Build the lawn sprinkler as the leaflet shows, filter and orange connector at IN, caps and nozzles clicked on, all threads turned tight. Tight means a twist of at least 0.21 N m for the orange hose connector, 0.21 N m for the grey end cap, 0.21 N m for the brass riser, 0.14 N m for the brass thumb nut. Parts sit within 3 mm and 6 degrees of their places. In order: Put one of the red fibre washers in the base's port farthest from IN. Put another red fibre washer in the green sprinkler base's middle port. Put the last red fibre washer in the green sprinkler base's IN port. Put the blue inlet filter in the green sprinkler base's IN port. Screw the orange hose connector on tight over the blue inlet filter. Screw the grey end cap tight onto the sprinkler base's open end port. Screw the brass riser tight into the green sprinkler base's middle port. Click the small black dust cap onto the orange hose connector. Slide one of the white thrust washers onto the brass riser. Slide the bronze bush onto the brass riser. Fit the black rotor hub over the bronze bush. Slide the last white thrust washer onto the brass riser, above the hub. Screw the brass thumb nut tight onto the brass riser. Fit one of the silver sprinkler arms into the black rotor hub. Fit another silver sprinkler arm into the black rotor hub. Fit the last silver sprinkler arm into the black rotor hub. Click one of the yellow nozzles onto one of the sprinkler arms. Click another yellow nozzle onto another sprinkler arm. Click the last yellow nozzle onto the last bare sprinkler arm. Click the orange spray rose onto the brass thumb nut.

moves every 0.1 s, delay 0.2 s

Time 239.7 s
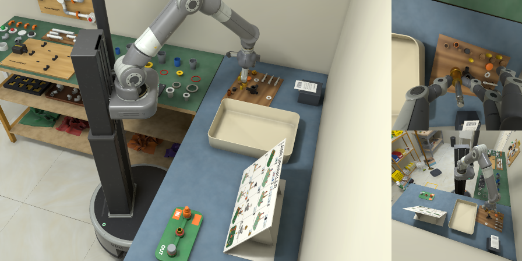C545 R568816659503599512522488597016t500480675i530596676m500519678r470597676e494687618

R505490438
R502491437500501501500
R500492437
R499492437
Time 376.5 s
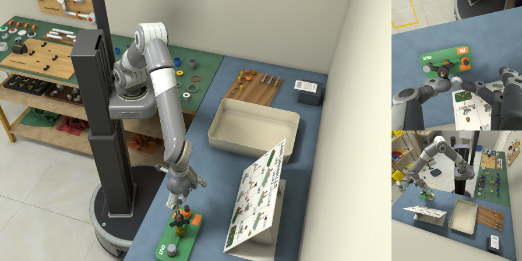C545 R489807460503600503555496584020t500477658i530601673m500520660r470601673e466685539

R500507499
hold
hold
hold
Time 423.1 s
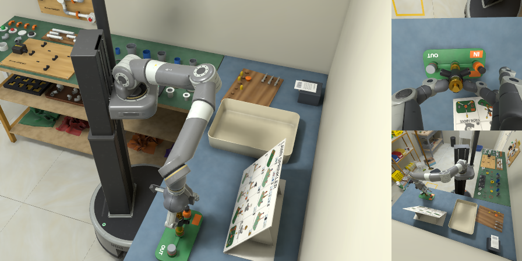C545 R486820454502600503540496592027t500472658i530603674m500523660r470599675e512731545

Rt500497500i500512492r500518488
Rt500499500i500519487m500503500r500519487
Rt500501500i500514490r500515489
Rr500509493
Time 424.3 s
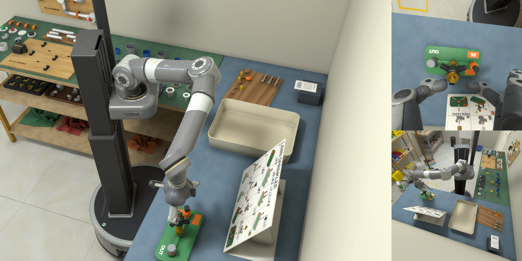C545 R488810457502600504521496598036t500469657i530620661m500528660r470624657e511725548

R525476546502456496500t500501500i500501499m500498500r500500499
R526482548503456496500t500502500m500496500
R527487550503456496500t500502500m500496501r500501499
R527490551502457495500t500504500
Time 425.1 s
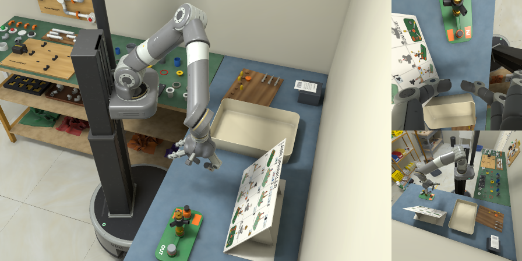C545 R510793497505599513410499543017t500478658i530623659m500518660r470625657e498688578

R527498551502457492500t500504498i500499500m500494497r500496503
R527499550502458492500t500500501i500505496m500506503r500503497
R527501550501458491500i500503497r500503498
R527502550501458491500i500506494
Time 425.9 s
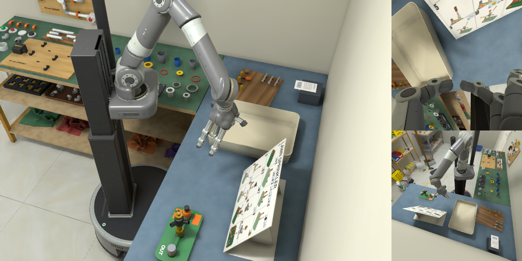C545 R534793542507597522439521423013t500480657i530619662m500517660r470625657e478672591

R527505550500458488500i500504496
R527506550500459487500
R526506550500459487500
R526507550500459487500i500504496
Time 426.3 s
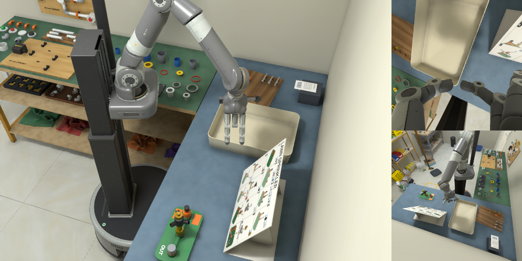C545 R547795564507596526502526404013t500480658i530622659m500517660r470625657e476671593

R526508550500459486500e510506507
R527508549500459485500
R527509549500460485500
R527510549500460485500
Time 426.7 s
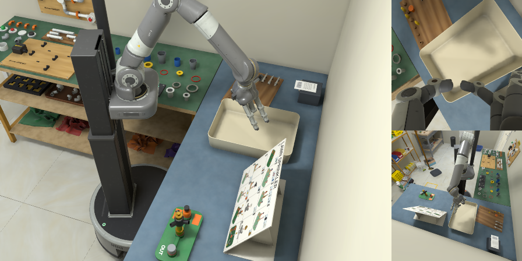C545 R558799587508595531564518426013t500480658i530621660m500517660r470625657e479673595

R527510549499460484500
R527510549499460483500
R526511549500460483500
R527512548499461483500
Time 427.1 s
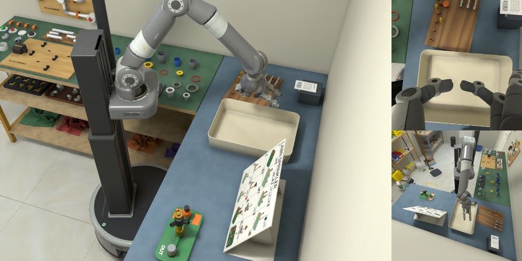C545 R571803609509593535598498479013t500480658i530622660m500517660r470625657e486677597

R527513547499461482500
R526513548499461481500
R527513548499461481500
R527514548499462481500
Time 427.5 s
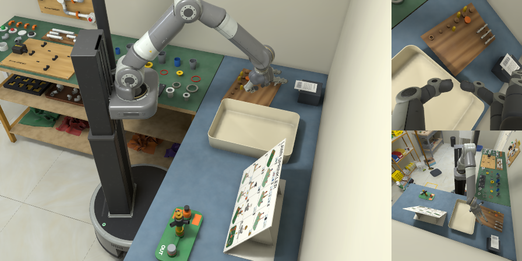C545 R582808631510591539588473539013t500480658i530622660m500517660r470625657e495684598

R527516548499462480500
R527517547498462479500e525530508
R527518546498462479500e525533510
R526519547498462479500e524537509
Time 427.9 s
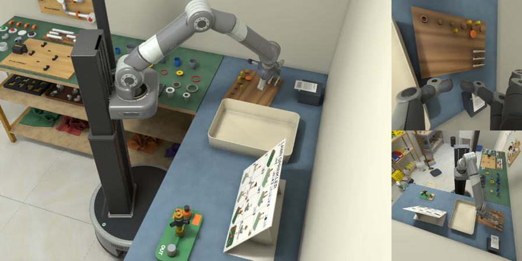C545 R596815655512589544532455583013t500480658i530622660m500517660r470625657e509698601

R526521546498463478500e524541510
R526522545498463478500e522545513
R526524545498463477500e521549516
R525528544498463477500
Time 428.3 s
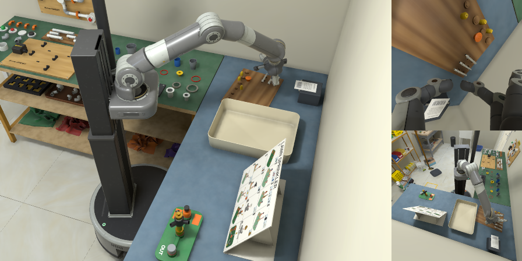C545 R606822674513587547474457586013t500480658i530622660m500517660r470625657e517711605

R523532539498465477500
R520535534498467478500
R513530521498475483500
R507523509499485489500
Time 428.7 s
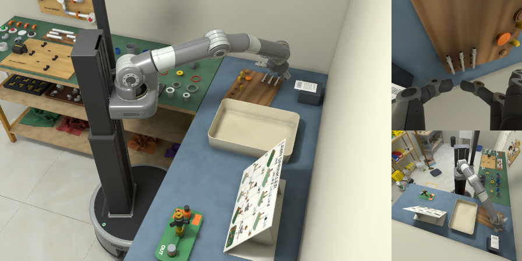C545 R616834693513585551421478557013t500480658i530622660m500517660r470625657e525735613

R504512502500493494500
hold
hold
hold
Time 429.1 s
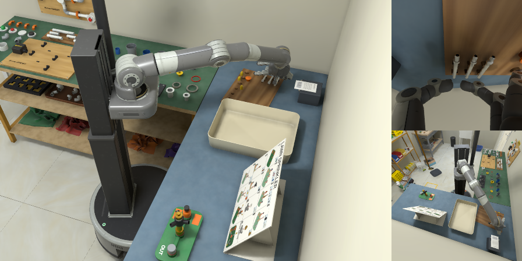C545 R619842697514584553408491539013t500480658i530622660m500517660r470625657e526751618

hold
hold
R500510500500499500500
R499519500500498500500
R499520500
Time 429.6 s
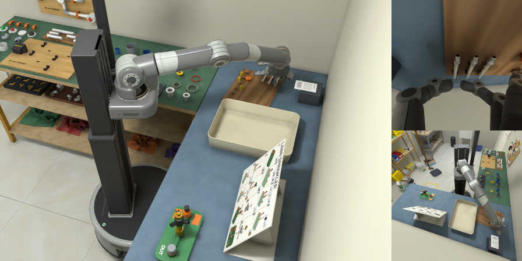C545 R619842697515584553408491539013t500480658i530622660m500517660r470625657e527751618

R500514500
R500507499
hold
hold
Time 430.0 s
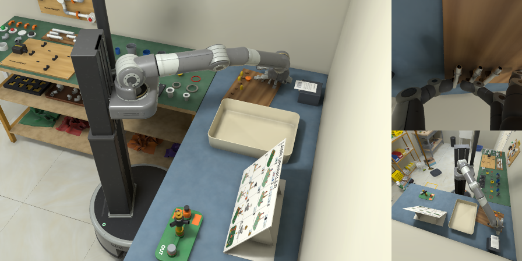C545 R619850697513584553408491537013t500480658i530622660m500517660r470625657e526758619

Rt500505500i500503497m500495500
hold
Rt500505500
Rt500504500m500495500
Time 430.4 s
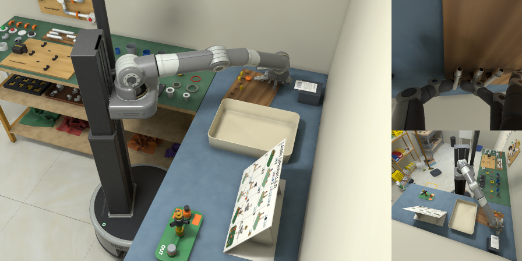C545 R619850697514584553408491537012t500481658i530622660m500517660r470625657e526758619

Rt500504500m500495500
Rt500499500m500499500
Rt500501498i500503497m500497498r500498502
Rt500503497i500499501m500494496r500494505
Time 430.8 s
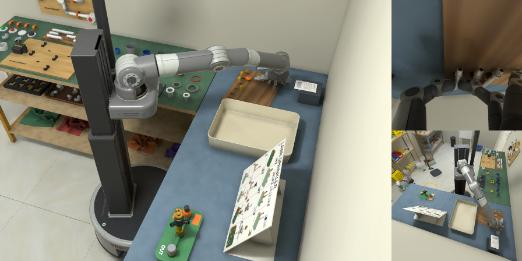C545 R619850697514584553408491538003t500485659i530621661m500512661r470625657e526758619

Rt500502497i500497502m500496497r500493506
Rt500504498i500497502m500495498r500494505
R500497500i500497502r500492506
R500491500t500505498i500492505m500494497r500492506
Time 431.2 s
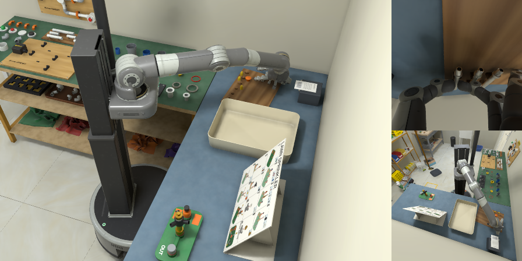C545 R619850697514584553408491538003t500485658i530619662m500511660r470620661e526758619

R500484500t500503499i500492505m500496498r500492506
R500476500i500492505r500493505
R500479500i500493505r500496502
R500489500r500499500
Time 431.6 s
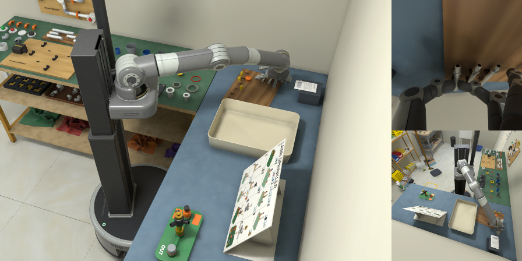C545 R619847697514584553408491538002t500485658i530611667m500511660r470612667e527755618

R500499500500499500500i500497502r500500499
Rr500497501
hold
R498495499
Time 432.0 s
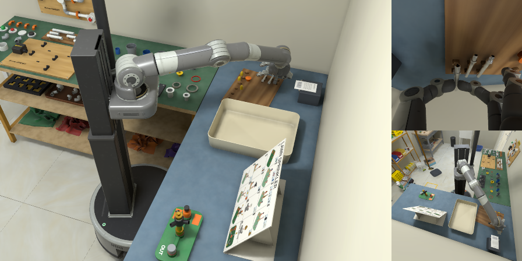C545 R619841697514584553408491537002t500485658i530605671m500511660r470608669e527751618

R497488496
R493480488
R486476478
R480474469t500503498m500495497
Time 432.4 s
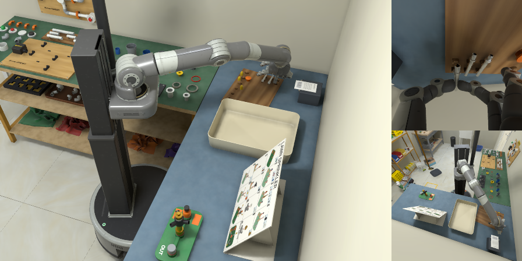C545 R619839696514584553407492537002t500485658i530605671m500511660r470605671e527748616

R475475461i500499500r500499501
R471477456i500498501r500497502
R469480452t500504498i500495503m500494497r500495503
R468483450i500494503m500493496r500493504e482466451
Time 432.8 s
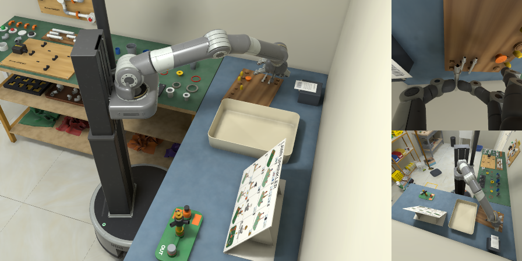C545 R610828684514583553408492537002t500485658i530604671m500511660r470605671e524727601

R467485448t500505497i500493503m500492495r500494503e479469451
R466486447i500495502r500495502e476471455
R466487448t500506497m500491495e473474458
R466489448i500498501r500498501e471477460
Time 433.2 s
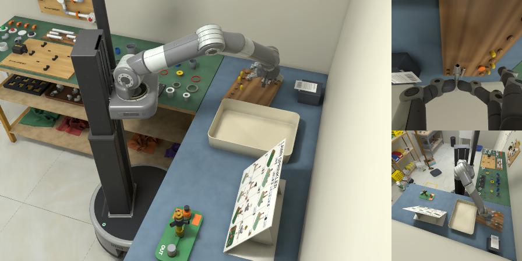C545 R596820662515583553408492537002t500485658i530598675m500511660r470599674e516709580

R467490447e470479462
R467491447500500502500
R467491447500503504500e466487461
R467492447499507506500e464492458
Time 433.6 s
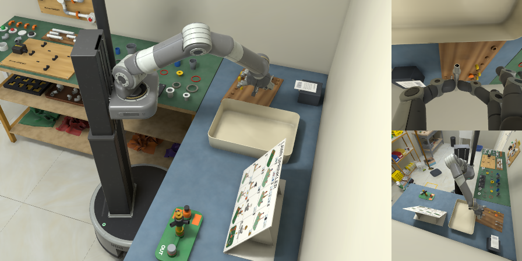C545 R581815639515584553408492537002t500486658i530595676m500511660r470596676e502698562

R467492447498513509500e462492463
R468492447497519513500e462484479
R468493447496522514500
R468494448496523514500
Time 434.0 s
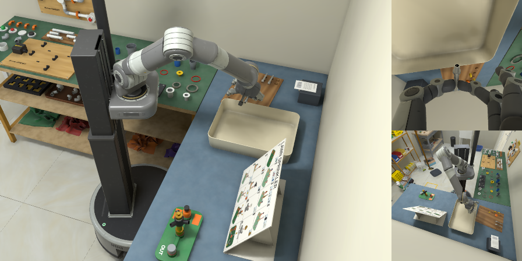C545 R565811616514585550414486548002t500486658i530595676m500511660r470595676e485692546

R468495447496523513500
R468495446496524513500
R468495446496524512500
R468496447495524512500
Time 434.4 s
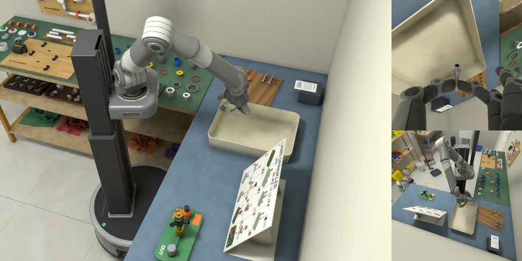C545 R550809593513590541439475575002t500486658i530595676m500511660r470595676e469681547

R468496446495525511500
R468497446495525510500
R467498446495525509500
R468498446495525508500
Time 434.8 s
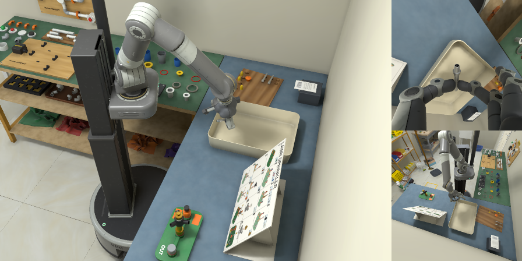C545 R535807569511595530476473593002t500486658i530595676m500511660r470595676e457673554

R469499446494526508500
R469500446494526507500
R469500446494526506500
R468501445494526506500
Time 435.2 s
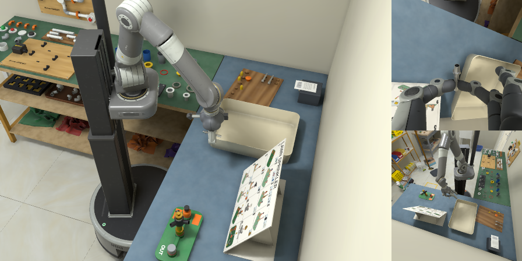C545 R520807546509598520516479596002t500486658i530595676m500511660r470595676e451669559

R469502445494526505500
R470503446494526504500
R470505446494526503500
R470506445493526502500
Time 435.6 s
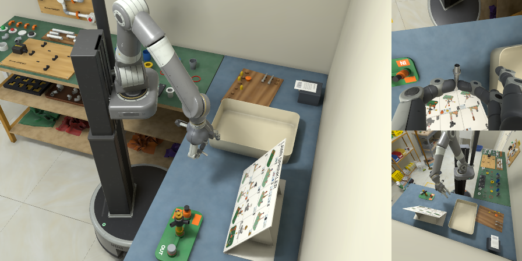C545 R506807522507599509554489583002t500486658i530595676m500511660r470595676e448668559

R471509445493526502500
R472511445493526501500
R475516446493525500500
R478520449493524499500
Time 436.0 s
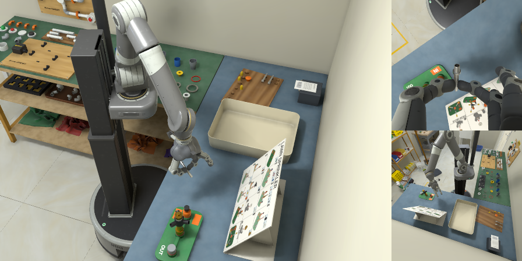C545 R492810498505600498583497556002t500486658i530595676m500511660r470595676e447670554

R486520462494519499500
R495517477496512500500
R500510490497506500500
hold
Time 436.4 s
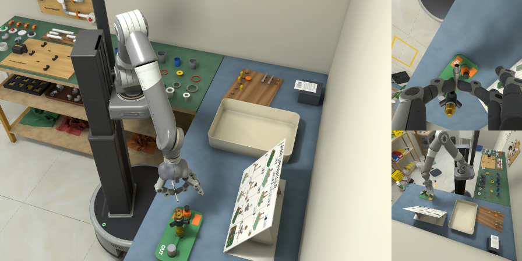C545 R482818478503599489597499524002t500486658i530595676m500511660r470595676e449676544

Rt500505497m500492496r500499500
Rt500503498m500495498
Ri500503499m500496498r500503499
Ri500506497r500507497
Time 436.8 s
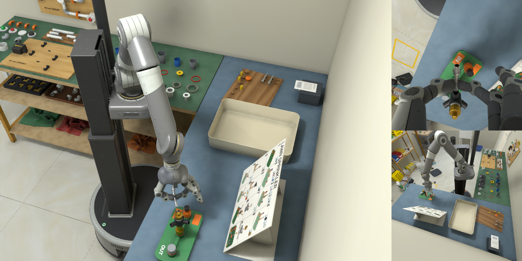C545 R482821475503599486598500519002t500486658i530595676m500511660r470595676e451678543

R500501498499500500500i500507497r500508496
R501502494497501500500i500506497r500506497
R503502491496501499500
R503503491i500503498r500503499
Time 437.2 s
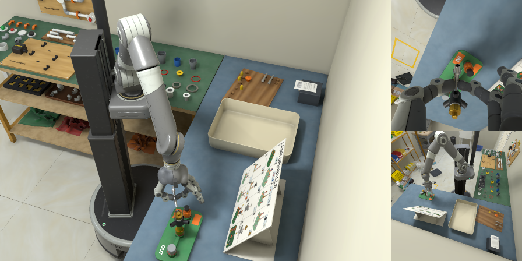C545 R482821475503599486598500519002t500486658i530599674m500511660r470600674e452678543

R502503492498500500500
R501502493
R501501496
R500500498
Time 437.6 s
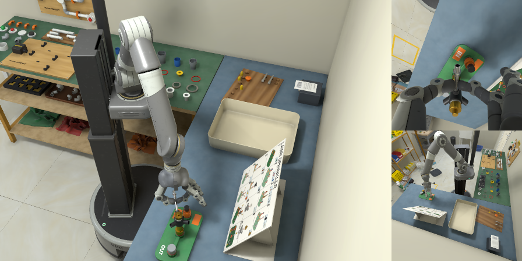C545 R483822471503598481598500518002t500486658i530604672m500511660r470605672e453679541

hold
hold
R501501496
R501502492
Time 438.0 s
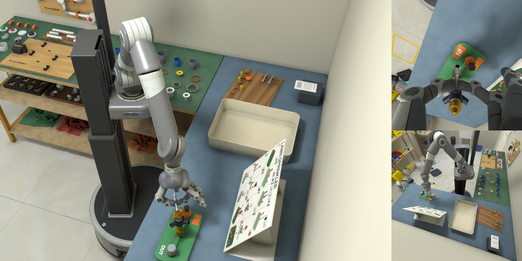C545 R483822469503598481598500518002t500486658i530604671m500511660r470605672e453680541

R501503492
R501503494
hold
hold
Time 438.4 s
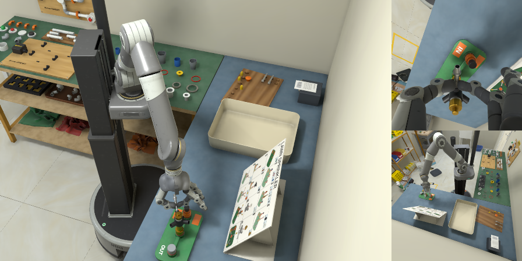C545 R484823467503598481598500518002t500486658i530604671m500511660r470605672e454681539

hold
hold
hold
hold
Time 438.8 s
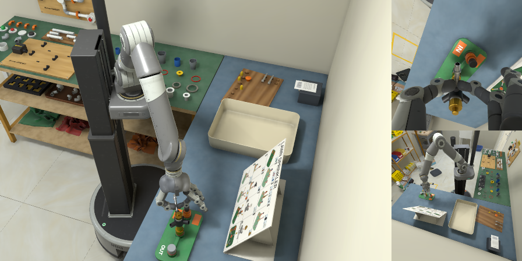C545 R484824466503598481598500518002t500486658i530604671m500511660r470605672e454681538

Rt500501499m500498499
Rt500500499m500499500
Rt500498500m500502500
Rt500497500m500503500
Rt500495500i500501499m500505500r500501499
Rt500495500i500510494m500506500r500510493
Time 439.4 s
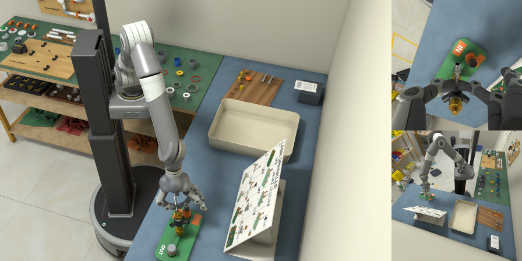C545 R484824466503598481598500518003t500485658i530604671m500511660r470605672e454681538

Ri500515490r500515490
Rt500498500i500516489r500515489
Ri500511492r500511492
Ri500507495r500505495
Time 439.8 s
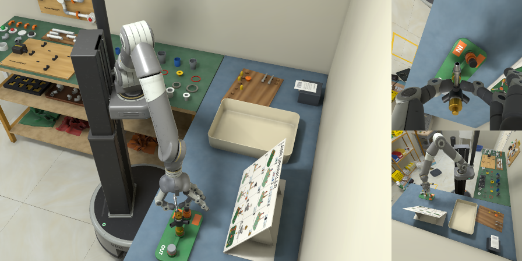C545 R484824466503598481598500518013t500480658i530612667m500517660r470612667e454681538

Ri500503497r500503497
Ri500501499r500505496
R500496501i500502498
R500489502r500508493
